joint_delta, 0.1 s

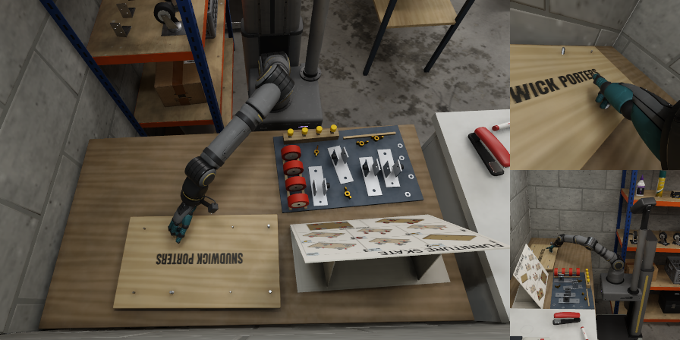R joints -5 50 -52 71 40 40 27, 609 -264 31, 25 18 -95, 40 -91 -7, 0, tips 54 80 67, 20 67 88, 3 70 93. Torso joints 410. Base. Camera 842 -33 890, -44 -4 -90, 1 100 -5

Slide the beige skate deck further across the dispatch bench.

R474458480583501479474500t500500500i500500500m498499499 B500500500
